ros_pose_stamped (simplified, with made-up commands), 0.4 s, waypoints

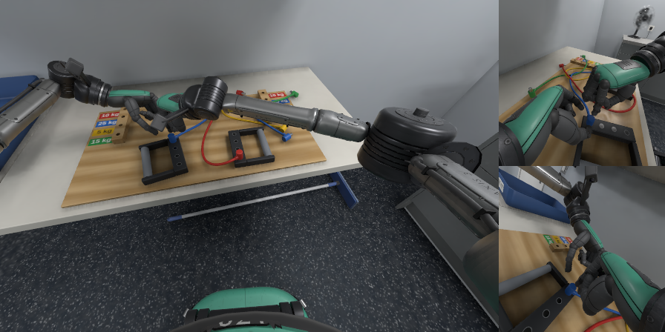R 559 184 78, 17 31 -94, 67 66 34, 0, tips 21 43 81, 18 44 123, 6 43 75, -10 40 66, -22 39 60. L 573 211 77, -45 -52 -72, -75 66 -2, 21, tips 15 -22 124, 15 -72 125, 7 -44 74, -10 -40 66, -22 -39 59. Base. Camera 136 -5 435, 61 -5 -79, -7 -100 1
right_pose: {position: {x: 0.5594, y: 0.1842, z: 0.0776}, orientation: {x: 0.372, y: 0.911, z: 0.177, w: 0.018}}
right_gripper: {position: 0.0000}
right_thumb: {thumb_x: 0.0208, thumb_y: 0.0432, thumb_z: 0.0805}
right_index: {index_x: 0.0178, index_y: 0.0443, index_z: 0.1232}
right_middle: {middle_x: 0.0059, middle_y: 0.0432, middle_z: 0.0748}
right_ring: {ring_x: -0.0101, ring_y: 0.0404, ring_z: 0.0662}
right_little: {little_x: -0.0221, little_y: 0.0392, little_z: 0.0597}
left_pose: {position: {x: 0.5730, y: 0.2113, z: 0.0766}, orientation: {x: 0.377, y: -0.848, z: 0.160, w: 0.335}}
left_gripper: {position: 0.0212}
left_thumb: {thumb_x: 0.0151, thumb_y: -0.0216, thumb_z: 0.1240}
left_index: {index_x: 0.0153, index_y: -0.0721, index_z: 0.1252}
left_middle: {middle_x: 0.0066, middle_y: -0.0436, middle_z: 0.0740}
left_ring: {ring_x: -0.0101, ring_y: -0.0404, ring_z: 0.0658}
left_little: {little_x: -0.0215, little_y: -0.0389, little_z: 0.0593}
base: {forward: 0.0000, left: 0.0000, turn_left: 0.000}

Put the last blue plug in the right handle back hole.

right_pose: {position: {x: 0.6042, y: 0.1187, z: 0.1506}, orientation: {x: 0.371, y: 0.910, z: 0.185, w: 0.021}}
right_thumb: {thumb_x: 0.0209, thumb_y: 0.0438, thumb_z: 0.0806}
right_index: {index_x: 0.0176, index_y: 0.0477, index_z: 0.1248}
right_middle: {middle_x: 0.0059, middle_y: 0.0432, middle_z: 0.0747}
right_ring: {ring_x: -0.0100, ring_y: 0.0397, ring_z: 0.0669}
right_little: {little_x: -0.0220, little_y: 0.0393, little_z: 0.0596}
left_pose: {position: {x: 0.5701, y: 0.2756, z: 0.1408}, orientation: {x: 0.296, y: -0.927, z: 0.078, w: 0.217}}
left_gripper: {position: 0.0213}
left_thumb: {thumb_x: 0.0151, thumb_y: -0.0217, thumb_z: 0.1244}
left_index: {index_x: 0.0145, index_y: -0.0722, index_z: 0.1254}
left_middle: {middle_x: 0.0066, middle_y: -0.0436, middle_z: 0.0742}
left_ring: {ring_x: -0.0101, ring_y: -0.0404, ring_z: 0.0654}
left_little: {little_x: -0.0214, little_y: -0.0387, little_z: 0.0596}
base: {forward: -0.0002, left: 0.0000, turn_left: 0.000}
